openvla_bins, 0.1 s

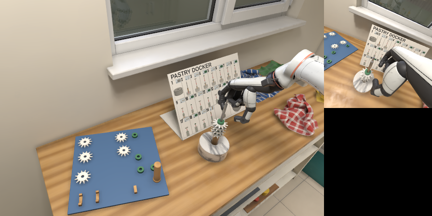R 255 25 807, -26 82 51, -46 -57 68, 32, tips 22 29 159, 22 104 161, 9 62 105, -14 57 93, -30 56 84. Base. Camera 725, 4 -76 -65

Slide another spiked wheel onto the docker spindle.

113 126 124 128 134 130 60 128 128 128 128 128 128 128 128 128 128 128 128 128 128 128 128 128 128
